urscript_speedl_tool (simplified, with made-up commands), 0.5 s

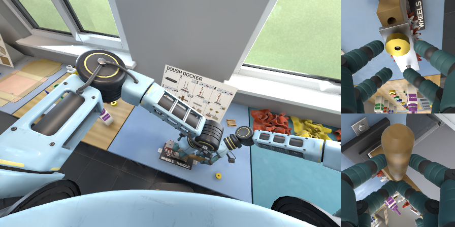R 148 604 157, -79 57 -24, -25 -64 -73, 20, tips 19 -18 130, 19 18 131, -19 4 131, -19 -8 131. L 44 518 185, -29 93 21, -58 0 -81, 33, tips 19 25 131, 19 -24 131, -19 -15 129, -19 14 128. Base. Camera 704, 0 83 56, 100 0 0

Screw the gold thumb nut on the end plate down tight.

right: speedl(in_tool([0.000, -0.001, 0.000, 0.00, 0.00, 0.00]), a=5)
right: rq_move(243)
right: set_thumb([0.000, 0.000, 0.000])
right: set_index([0.000, 0.000, 0.000])
right: set_middle([0.000, 0.000, 0.000])
right: set_ring([0.000, 0.000, 0.000])
left: speedl(in_tool([0.012, 0.028, -0.015, -0.79, 0.00, -2.05]), a=5)
left: rq_move(174)
left: set_thumb([0.000, 0.000, 0.002])
left: set_index([0.000, 0.002, 0.000])
left: set_middle([0.000, -0.008, 0.002])
left: set_ring([0.000, 0.009, 0.004])
set_base([0.000, 0.000, 0.000])
